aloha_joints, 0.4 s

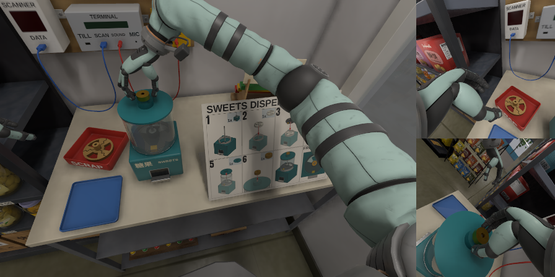R joints 88 36 -48 74 127 -94 -1, 549 -10 287, -1 0 -100, 11 99 0, 38, tips 12 14 104, 17 65 105, 3 64 105. L joints 54 73 -29 132 85 -112 154, 500 239 279, 40 -41 -82, -70 -71 1, 46, tips 13 -10 105, 18 -68 105, 3 -69 105. Torso joints 244. Base. Head -19 42. Camera 137 -27 567, 61 -24 -75, -32 -95 4
[0.948, 1.266, -0.500, 2.306, 1.478, -1.950, 2.696, 0.57, 0.013, -0.010, 0.105, 0.018, -0.068, 0.105, 0.003, -0.069, 0.105, 1.529, 0.626, -0.830, 1.293, 2.208, -1.648, -0.013, 0.47, 0.012, 0.014, 0.104, 0.017, 0.065, 0.105, 0.003, 0.064, 0.105, 0.244, 0.000, 0.000, 0.000, -0.332, 0.733]

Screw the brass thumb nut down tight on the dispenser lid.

[0.949, 1.267, -0.500, 2.308, 1.479, -1.951, 2.698, 0.57, 0.013, -0.010, 0.105, 0.018, -0.068, 0.105, 0.003, -0.069, 0.105, 1.675, 0.387, -0.810, 0.739, 2.686, -2.248, -0.556, 0.47, 0.012, 0.014, 0.104, 0.017, 0.065, 0.105, 0.003, 0.064, 0.105, 0.244, 0.000, 0.000, 0.000, -0.329, 0.733]
